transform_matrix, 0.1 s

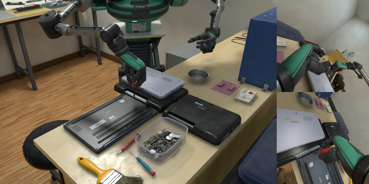R 491 -71 99, 4 -13 -99, 22 97 -12, 9, tips 15 33 124, 24 59 126, 5 56 124, -10 43 56, -22 42 51. L 363 211 207, 37 -93 -2, -93 -36 -3, 42, tips 15 -18 124, 23 -75 126, 6 -75 125, -10 -40 66, -21 -39 60. Base. Camera 1373 -137 584, -85 8 -51, 11 99 -2
right matrix: -0.974 0.224 0.044 0.491 0.217 0.968 -0.129 -0.071 -0.071 -0.116 -0.991 0.099; gripper: 0.009; thumb: 0.015 0.033 0.124; index: 0.024 0.059 0.126; middle: 0.005 0.056 0.124; ring: -0.010 0.043 0.056; little: -0.022 0.042 0.051
left matrix: -0.022 -0.931 0.365 0.363 -0.032 -0.364 -0.931 0.211 0.999 -0.032 -0.021 0.207; gripper: 0.042; thumb: 0.015 -0.018 0.124; index: 0.023 -0.075 0.126; middle: 0.006 -0.075 0.125; ring: -0.010 -0.040 0.066; little: -0.021 -0.039 0.060
base: 0.000 0.000 0.000

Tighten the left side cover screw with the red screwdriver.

right matrix: -0.960 -0.266 0.094 0.492 -0.274 0.958 -0.086 -0.069 -0.067 -0.109 -0.992 0.100; gripper: 0.001; thumb: 0.017 0.050 0.118; index: 0.022 0.049 0.122; middle: 0.005 0.052 0.123; ring: -0.010 0.044 0.056; little: -0.021 0.042 0.050
left matrix: -0.022 -0.931 0.365 0.363 -0.031 -0.364 -0.931 0.211 0.999 -0.032 -0.021 0.207; thumb: 0.015 -0.018 0.125; ring: -0.010 -0.041 0.066
